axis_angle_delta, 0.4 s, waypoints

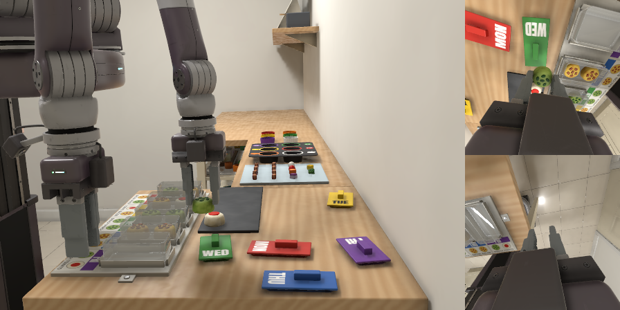R 225 -369 108, 0 0 -100, 0 -100 0, 28. L 344 -92 90, 1 0 -100, -100 0 -1, 39. Base. Camera 487 -948 330, -9 98 -18, 100 9 -4

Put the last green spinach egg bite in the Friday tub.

right position: 0.0 0.0 0.0
left position: -8.2 -9.4 0.2; rotation: -0.49 0.87 -0.11 0.4; gripper: 3.7
base: 0.0 0.0 0.0
